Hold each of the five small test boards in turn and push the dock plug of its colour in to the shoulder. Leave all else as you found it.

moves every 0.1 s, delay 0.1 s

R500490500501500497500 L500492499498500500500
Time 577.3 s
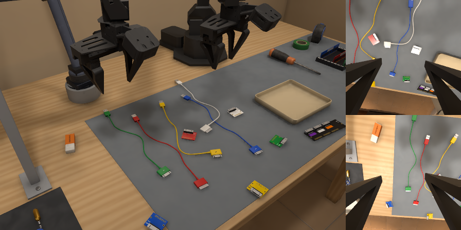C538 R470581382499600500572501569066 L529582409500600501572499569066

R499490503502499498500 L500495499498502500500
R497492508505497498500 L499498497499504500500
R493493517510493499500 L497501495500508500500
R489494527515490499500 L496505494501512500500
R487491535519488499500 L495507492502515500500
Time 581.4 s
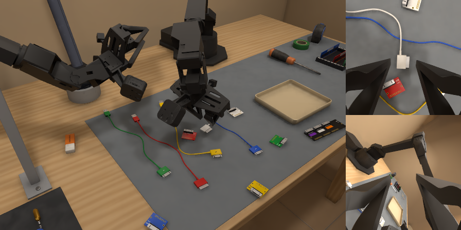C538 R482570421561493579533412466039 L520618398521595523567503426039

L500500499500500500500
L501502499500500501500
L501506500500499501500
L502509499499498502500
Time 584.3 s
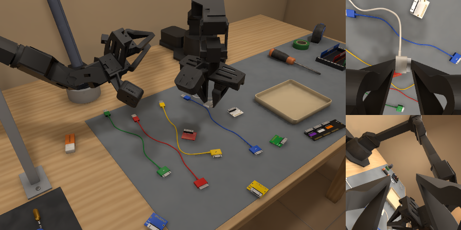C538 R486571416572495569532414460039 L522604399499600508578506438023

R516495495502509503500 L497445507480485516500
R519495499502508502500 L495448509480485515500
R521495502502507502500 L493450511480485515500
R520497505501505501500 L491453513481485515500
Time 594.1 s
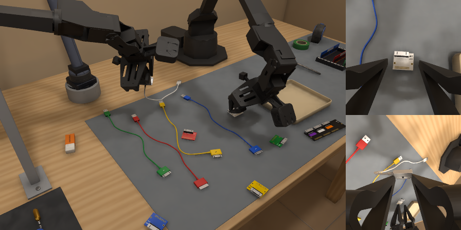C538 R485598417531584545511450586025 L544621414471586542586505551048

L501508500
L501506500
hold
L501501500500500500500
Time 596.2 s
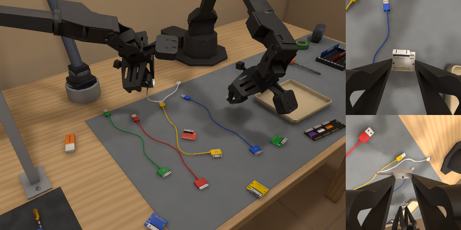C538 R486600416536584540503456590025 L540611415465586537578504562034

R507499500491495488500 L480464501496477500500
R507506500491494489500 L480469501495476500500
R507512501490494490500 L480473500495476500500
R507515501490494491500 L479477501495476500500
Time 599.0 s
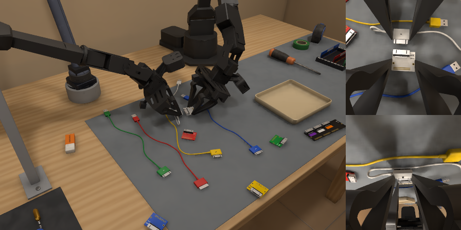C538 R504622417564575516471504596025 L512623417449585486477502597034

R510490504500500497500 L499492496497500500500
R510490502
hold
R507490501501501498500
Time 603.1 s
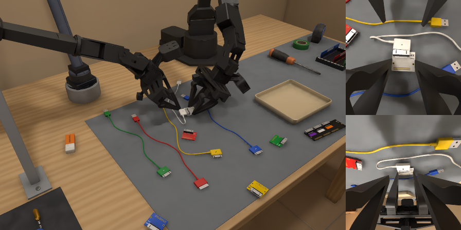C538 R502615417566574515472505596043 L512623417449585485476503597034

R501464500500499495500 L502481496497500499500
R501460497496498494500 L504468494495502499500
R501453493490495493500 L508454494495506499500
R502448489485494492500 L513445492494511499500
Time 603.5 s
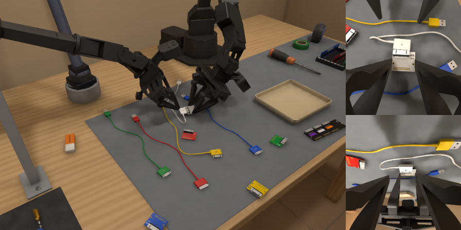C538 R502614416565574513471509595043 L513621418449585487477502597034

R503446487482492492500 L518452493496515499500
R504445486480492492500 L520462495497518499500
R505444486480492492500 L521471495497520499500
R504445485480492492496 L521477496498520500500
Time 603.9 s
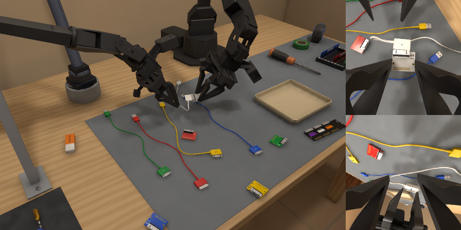C538 R501609411566575502463530588043 L517610417448585494494503600034

R503447485480492492500 L521483496499520500500
R502449485479492492500 L522487496499520500500
R501451485479492492500 L522489496499520499500
R500453484479492493500 L522490495499520499500
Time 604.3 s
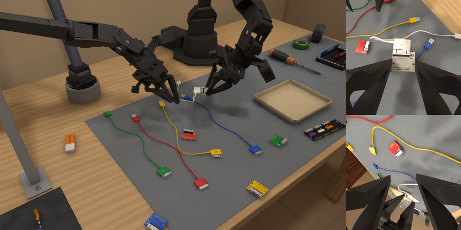C538 R501605406567574491457548576039 L522606417448585504513504599034

R499455483478492494500 L522492495499520500500
R497458481478492495500 L522493495499520500500
R497459480478492495500 L521494496499520500500
R497458481478492494500 L520495496499520499500
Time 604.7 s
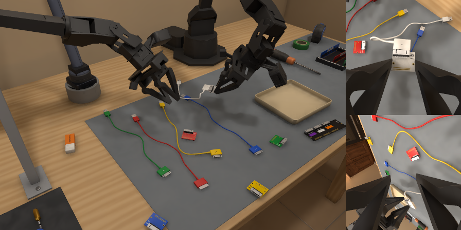C538 R501600400570568478451568555039 L529605416450585516537504593034

R498457481478492494500 L520497496499520499500
R498457481478491494500 L520498496498520500500
R498457482478491494500 L521500496498520500500
R497458482479491494500 L521501495499519500500
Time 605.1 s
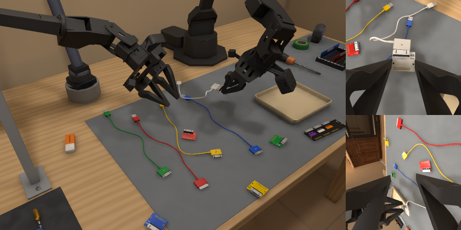C538 R500596394573560468448580531039 L535605415455586526557505582034

R496458483479492494500 L521503496499519499500
R496458483479491494500 L521505496499519499500
R496458484478491494500 L521508497499520499500
R496459484478491494500 L521510496499520499500
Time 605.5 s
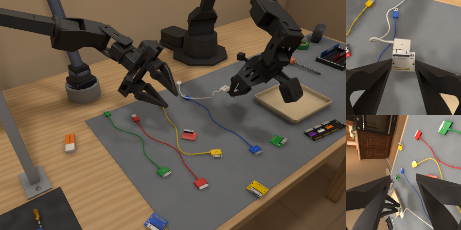C538 R499592389577552462447584508039 L540607415461586534571505570034

R496460482478491494500 L520513496498520499500
R497460481478492494500 L519516495498520499500
R497462480480492494500 L517520495498518499500
R497463482482493495500 L515525495498516499500
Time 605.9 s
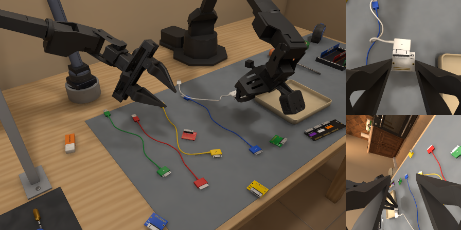C538 R498587384582540459449583478039 L547612414471586541586506550034

R497465484485493495500 L511527497499512499500
R498467488488494495500 L507527500500509499500
R498469490491496495500 L504521500
R498471493494497495500 L502515500
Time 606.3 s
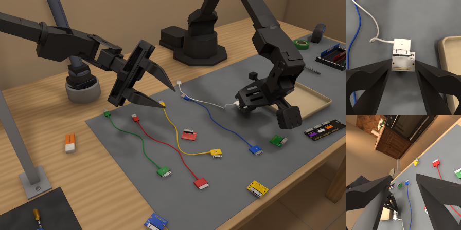C538 R498585380585532458451578460039 L550621414476586545592505539034

L501509500
R498473496 L500504499499501500500
L500501499
hold
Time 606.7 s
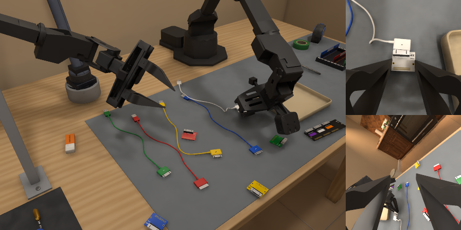C538 R498584379586530458452576456039 L551624414477586546593505537034

L500501499499500500514
hold
hold
hold
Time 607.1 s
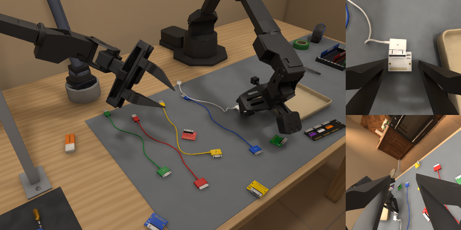C538 R498584379586530458452576456039 L552624415477586546593505536047

hold
hold
R498475499503499495500 L498486492497502500500
R496476501505498494500 L500472486493504500500
R494478505508495493500 L497458475487508501500
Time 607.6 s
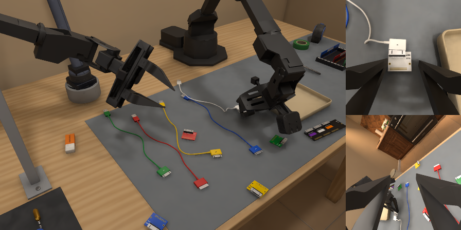C538 R498584379586530458452576455039 L552624415477586546593505536048

R493479508509493493500 L493450467482512503500
R492480510510492493500 L487448461477515503500
R492481511511491493500 L483452458475517504500
R492482512511491493500 L481458458474518504500
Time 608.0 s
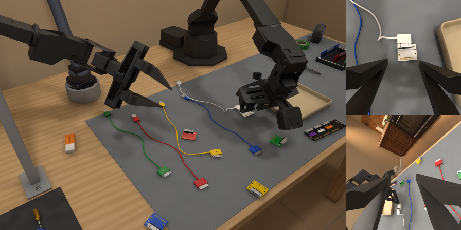C538 R496585381589530465456580459039 L550617408478589539596512526048

R493482512511491493500 L481463459474518504491
R493481511511491493500 L481465460473518504500
R493481511511491493500 L480466461473518505500
R492481511511491493500 L480467462473518505500
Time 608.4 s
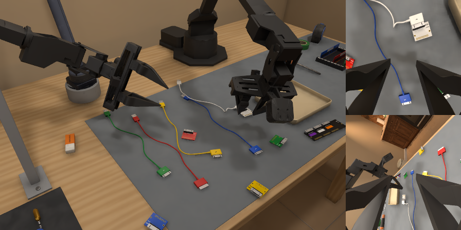C538 R494586385592531476462585464039 L545612398478595524598521503039

R492481511510491493500 L480469462474518505500
R493482510510491493500 L480474463475517505500
R493482510510492493500 L480479463476517505500
R494482509509492494500 L479487464478517506500
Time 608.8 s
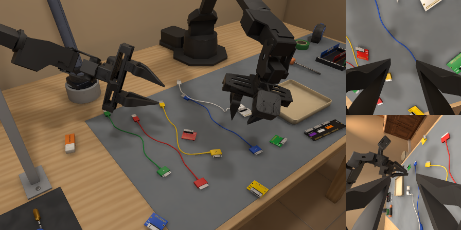C538 R492588389595530488468590470039 L539611388475596508594527479039

R494481509509492494500 L479494465479517506500
R494481509509492494500 L478499466480517506500
R494482509509493493500 L478501467480516506500
R494482508509493493500 L478498467480516507500
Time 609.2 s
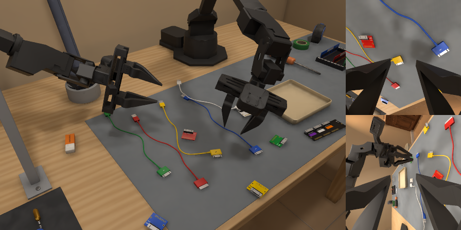C538 R491589392596528498472593476039 L533610379468595494586526457039

R494484508509493493500 L478495467479516507500
R494492507508493495500 L479494467479516507500
R495500507507493496500 L479494467479516506500
R495502507507493496500 L479494467479516506500
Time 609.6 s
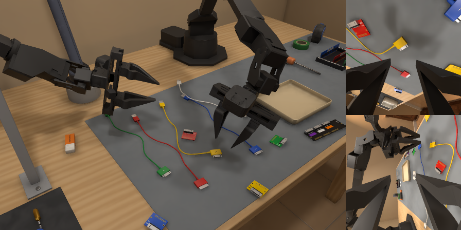C538 R489590395596525508476596483039 L526612370459590482575521437039

R495502508507493496500 L479495468479516507500
R495502508507493496500 L478496468479516507500
R495501508506494497500 L479498468479516507500
R497500506504495497500 L480499470481514507500
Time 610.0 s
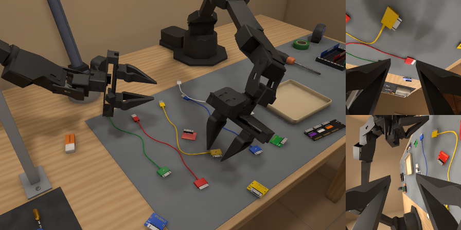C538 R487592398596521517480597489039 L520612362450582473561512421039

R498499504503497498500 L482500474483512506500
L486500479487509505500
L490500484490506503500
L494497489493503502500
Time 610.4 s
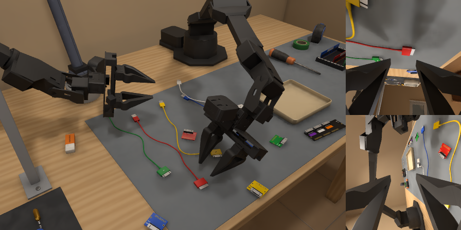C538 R486592400596519522482598492039 L515615354440574468548501412039

hold
hold
hold
L499497497498500500500
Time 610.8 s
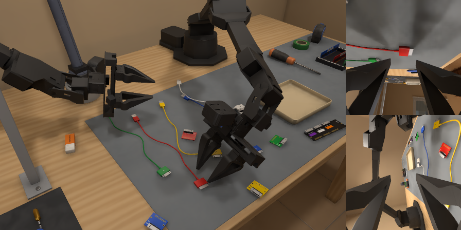C538 R486592400596519522482598492039 L514617353438572467546499411039

L500503499498500499500
L500506499
L500508499
L499507498499499500500
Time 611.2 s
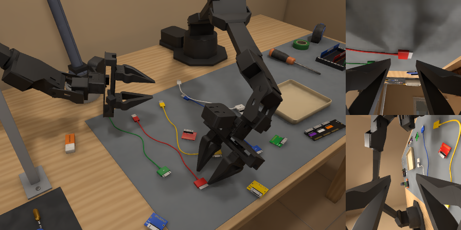C538 R486592400596519522482598492039 L515619353439572467545498411039

L499506498
L499504498
L499501498
hold
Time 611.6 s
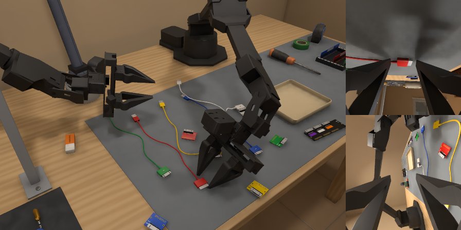C538 R486592400596519522482598492039 L515622353439572467546498411039

hold
L499498498499500500461
hold
hold
hold
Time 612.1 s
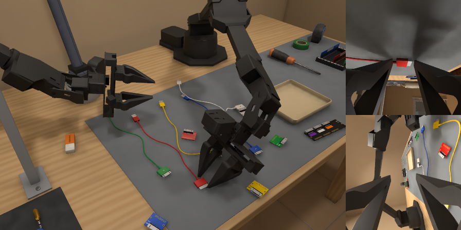C538 R486592400596519522482598492039 L515622353439572466546497411033

hold
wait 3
R497487499502500497500 L498474499499499500500
R496480500503499497500 L497452500499497500500
R499485503503498498500 L496441505503494500500
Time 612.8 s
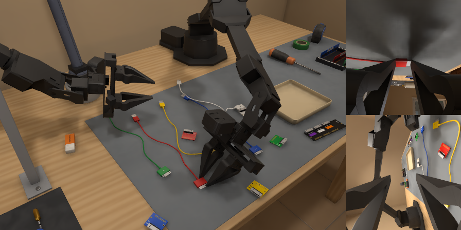C538 R486592400596519522482598492039 L515622353439572466546498411023

R505489506503497499500 L494434508507492500500
R511491506 L493434510510490500500
R516491506 L493441511512489500500
R517495505 L493445510512489500500
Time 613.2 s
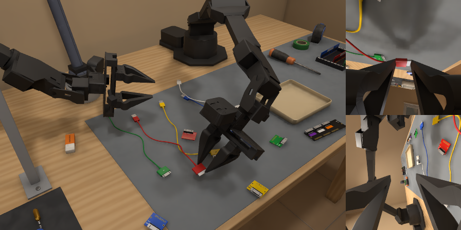C538 R486592401595520525481598494039 L514614357442576472556513418023

R515496504501500499500 L493446510511489500500
R512495503 L493449511511488500500
R510494502 L493451512512488500500
L493452513512488501500
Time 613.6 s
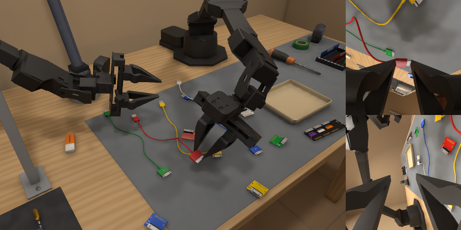C538 R490593402595520525481598494039 L512609361444581481566529431023

R506493501 L493453514513488501500
L493456514513488501500
L493459514514488501500
L493463514514488501500
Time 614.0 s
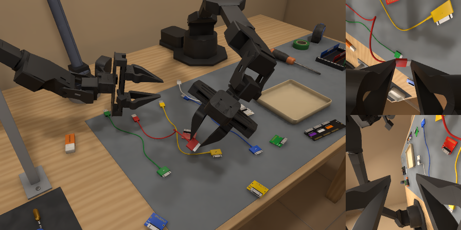C538 R491593402595520525481598494039 L511606366445583491574544449023

L493467514515488501500
L493471515516489501500
L493475516517489501500
L493479517518488502500
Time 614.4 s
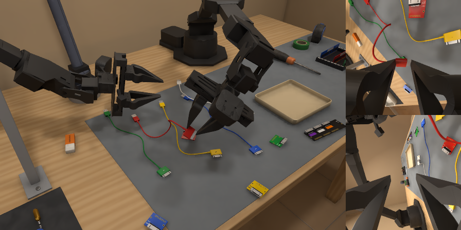C538 R491593403595520525481598494039 L509601372445583501579553471023

L493483517518488502500
L492482516518488502500
L492480516517488502500
L492476517517488502500
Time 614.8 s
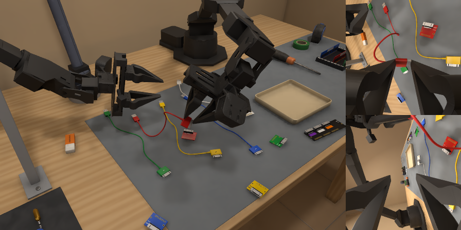C538 R491593403595520525481598494039 L507598377443581512581558495023

L493473519517488502500
L493473520517487502500
L494473520517487502500
L494470518516487502500
